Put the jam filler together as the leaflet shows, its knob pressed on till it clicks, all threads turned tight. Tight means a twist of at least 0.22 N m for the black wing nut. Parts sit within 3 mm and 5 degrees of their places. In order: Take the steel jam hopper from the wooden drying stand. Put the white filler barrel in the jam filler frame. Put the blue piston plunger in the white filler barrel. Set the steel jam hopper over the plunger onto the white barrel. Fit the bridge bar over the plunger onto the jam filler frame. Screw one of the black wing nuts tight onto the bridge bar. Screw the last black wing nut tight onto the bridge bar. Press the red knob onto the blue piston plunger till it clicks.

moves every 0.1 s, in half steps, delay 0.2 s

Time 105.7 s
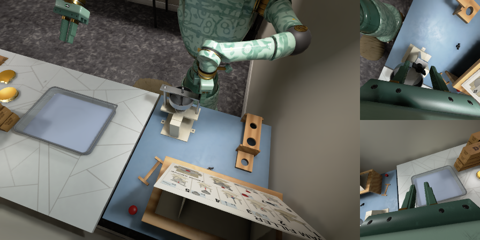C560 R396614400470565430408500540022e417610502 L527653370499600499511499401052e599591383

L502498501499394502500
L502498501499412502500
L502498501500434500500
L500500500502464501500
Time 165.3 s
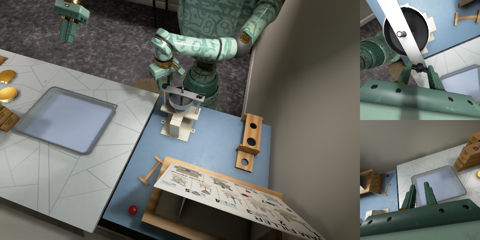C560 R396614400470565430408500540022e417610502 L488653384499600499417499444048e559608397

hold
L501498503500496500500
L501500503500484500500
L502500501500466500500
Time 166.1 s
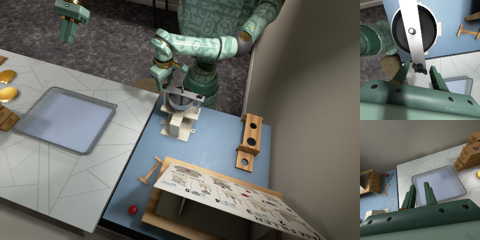C560 R396614400470565430408500540022e417610502 L488653383500600500442500419052e559607397

L502498501499392502500
L500498500499396502500
L500498500500412500500
L502498501500434500500
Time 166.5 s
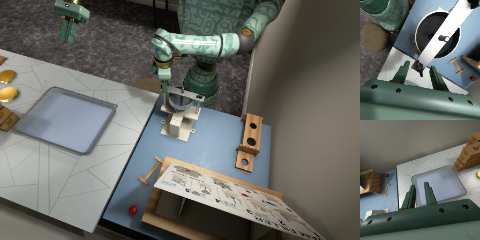C560 R396614400470565430408500540022e417610502 L488653383500600500523500403052e560602396

L502500501500464500500
L502500501500488500500
hold
hold
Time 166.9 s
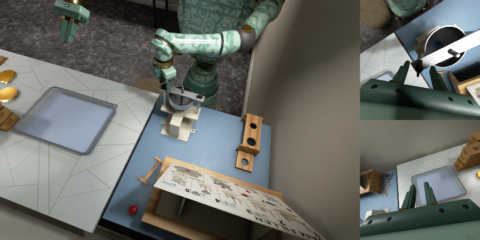C560 R396614400470565430408500540022e417610502 L488653383500600500552500414052e560600396

L500498500500500500460
L500498500500500500460
L502498501500500500466
hold
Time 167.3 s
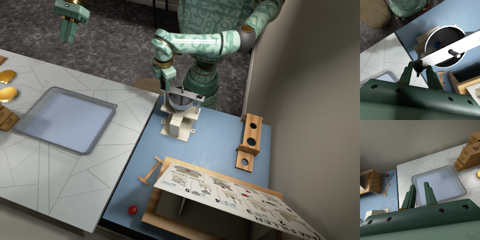C560 R396614400470565430408500540022e417610502 L488653384500600500552500414017e560600396

L503498499500504500500
L503498499500520500500
L503498499500540500500
L503498499500562500500
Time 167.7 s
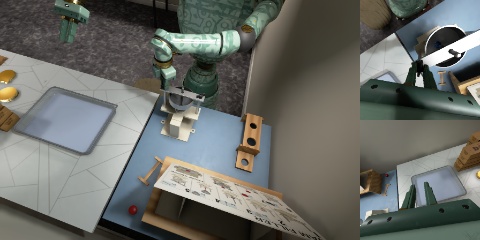C560 R396614400470565430408500540022e417610502 L488653384500600500550500413017e560600396

L503498499500580500500
L503498499500588500500
L503498499500592500500
L502498501501598498500
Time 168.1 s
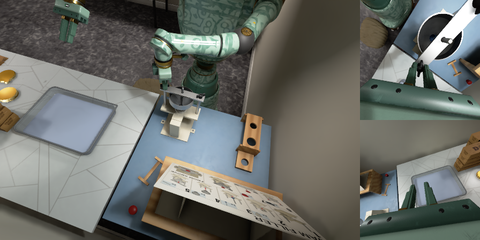C560 R396614400470565430408500540022e417610502 L488653384500600500505500400017e560603396

L502498501501602498500
L502498501501602498500
L502498501501596498500
L502498501501588498500
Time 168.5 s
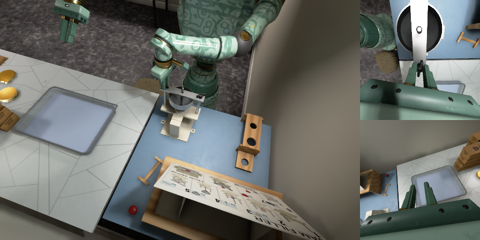C560 R396614400470565430408500540022e417610502 L488653384500600500432500426017e559607397

L502498501503582499500
L501498503502574501500
L501498503500562500500
L502498501500548500500
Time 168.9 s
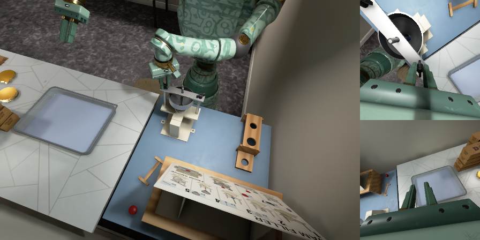C560 R396614399470565430408500540022e417610502 L488653383500600500403500476016e559610398

L502498501500538500500
L502498501500522500500
L502498501501510498500
hold
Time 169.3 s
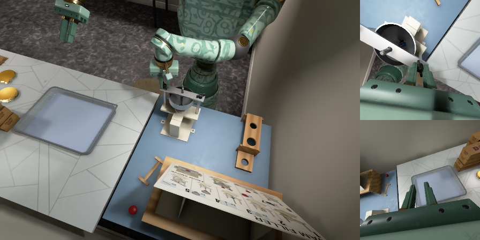C560 R396614400470565430408500540022e417610502 L488653383500600500400500501016e558611398

hold
R502498501500500500534 L502498501500504500540
hold
hold
L502500501501500498500
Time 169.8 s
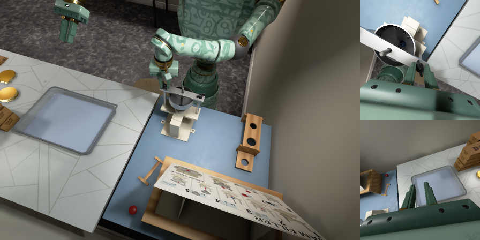C560 R396614400470565430408500540031e417610502 L488653383500600500400500502037e558611398

R503502499500498500500 L502498501
R517510494500494500500 L502488501
R537520489500488500500 L500474500
R558534481499480502500 L500464500
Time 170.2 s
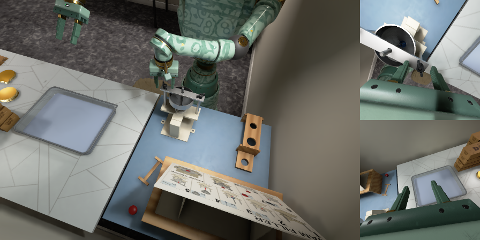C560 R396614400470565430408500539056e417610502 L488653384500600500400500503056e558611398

R574544474499472502500 L506462501499502502500
R582550472500470500500 L535472500495508501500
R584548473500470500500 L570486500492516502500
R584546473498470499500 L598496500489522503500
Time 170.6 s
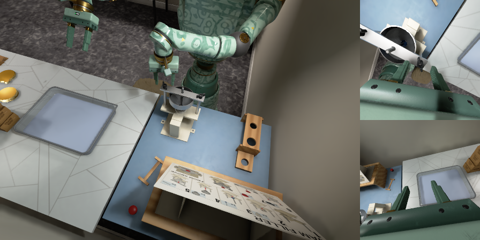C560 R409622395481564426403500524056e418615502 L489646384500600499400500504056e561607395

R575542475498472499500 L609498500489524503500
R555532482500478500500 L612498500489526503500
R537522489500486500500 L611498497487528502500
R519512495500494500500 L609498486486532503500
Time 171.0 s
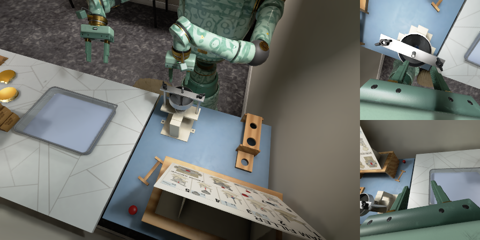C560 R425632390497564423400500504056e420620499 L509644383496599491402498519056e584610386

L603498473484532504500
R502498501 L589500460484532504500
L572500450483532506500e582546514
L549502445478524510500e563560524
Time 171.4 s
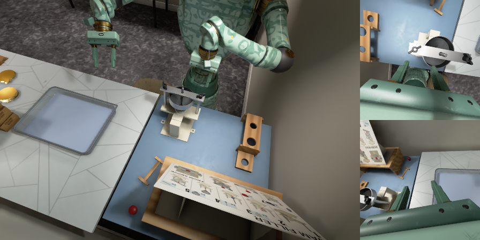C560 R428634389500564423400500500056e420621498 L528644380490598482408498538056e601614384

L530502446472514516500
L517500445469508521500
L510500441469506521500
L504500435469506521500
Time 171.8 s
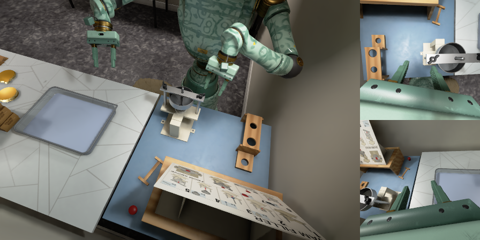C560 R428634389500564423400500500056e420621498 L539644369479593469416499554056e616625388

L497498431468508523500
L492498428468508523500
L489498428470506519500
L488498442475504515500e505528519
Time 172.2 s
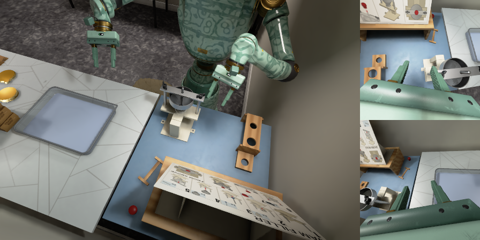C560 R428634389500564423400500500056e420621498 L540644356464580451419498558056e621637396

L489498461484504511500e501520514
L492498481491502507500
L497498493
hold
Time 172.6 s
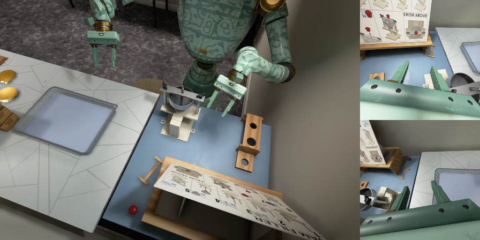C560 R428634389500564423400500500056e420621498 L539644344454566441421500561056e623643400

hold
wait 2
R502496501
Re498506496 Le500506496
hold
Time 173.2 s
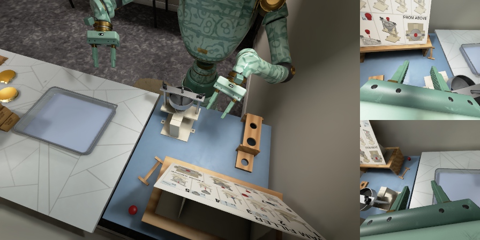C560 R428634389500564423400500500056e420621498 L538644343453565439421500561056e623643400

Re495512497 L500498500e499510490
Re495512497 L500494500e498510487
R501500503e494516494 Le497516486
Re494512494 Le497514486
